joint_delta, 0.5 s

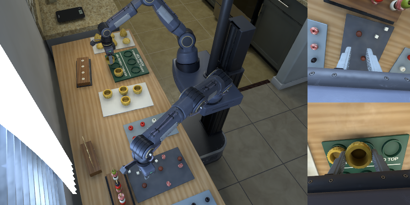R joints 19 37 15 79 -32 66 6, 538 -329 106, 0 0 -100, -1 -100 0, 55. L joints 21 56 -11 22 -9 94 -17, 599 507 166, 0 0 -100, 19 -98 0, 33. Torso joints 536. Base. Camera 716 932 1191, -22 -59 -78, -93 36 0

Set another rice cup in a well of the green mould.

R612491483487517473367499 L500501500499500500500500
